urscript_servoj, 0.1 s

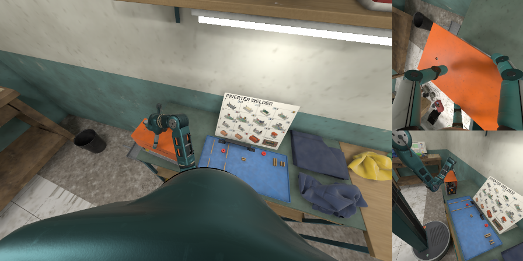R joints -25 14 117 48 -82 143, 422 302 207, 9 43 -90, -19 -88 -44, 114, tips 0 -32 152, 69 40 153, -72 42 151. Torso joints 743. Base. Camera 99 14 804, 53 10 -84, 19 -98 0
servoj([-0.4302, 0.2521, 2.0478, 0.8314, -1.4357, 2.4928])
rq_move(59)
set_thumb([0.000, -0.032, 0.152])
set_index([0.069, 0.040, 0.153])
set_middle([-0.072, 0.042, 0.151])
set_torso([0.743])
set_base([0.000, 0.000, 0.0000])

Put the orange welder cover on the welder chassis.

servoj([-0.4317, 0.2274, 2.0204, 0.8312, -1.4042, 2.4551])
rq_move(85)
set_thumb([0.000, -0.034, 0.152])
set_index([0.018, 0.010, 0.153])
set_middle([-0.024, 0.014, 0.153])
